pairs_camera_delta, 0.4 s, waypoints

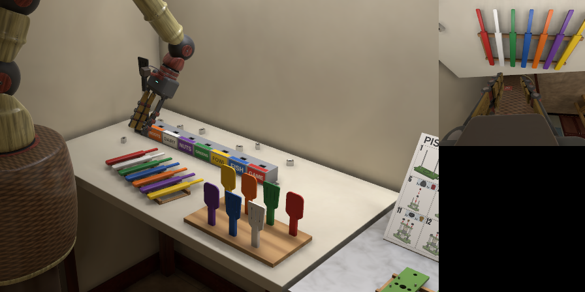R -246 -63 1868, -47 87 16, 60 45 -66, 42. Base. Camera 889, 0 -91 -42

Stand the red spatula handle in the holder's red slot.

position x=-50 y=+41 z=+126 rotation rx=-15.0 ry=-2.3 rz=+7.3 grip=-13
